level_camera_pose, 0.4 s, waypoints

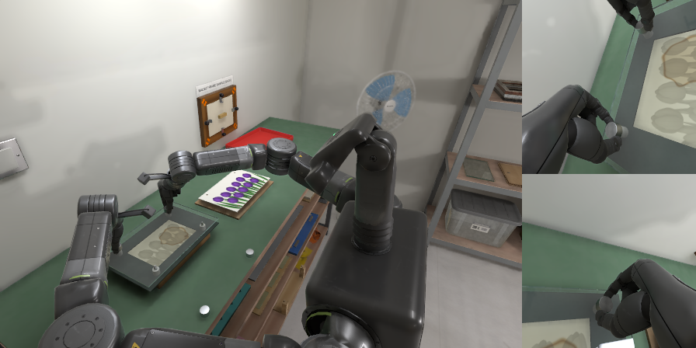R -307 575 766, -9 99 -6, -57 0 82, 10, tips 17 29 124, 16 63 125, 7 45 63, -10 42 56, -22 41 51. L -399 575 587, -15 99 -5, 33 0 -94, 9, tips 16 -30 124, 15 -64 125, 7 -45 62, -10 -42 56, -22 -42 51. Base. Camera 652, 1 50 87, 100 -1 0
R423644441491599494443500582010t500500500i500500500m500500500r500500500l500500500 L400644397485599495533500406009t500500500i500500500m500500500r500500500l500500500 B500500500

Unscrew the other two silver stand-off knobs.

R423644441501600509401500510000t501514496i503484495 L400643397501600503593500464000t501485496i502515495
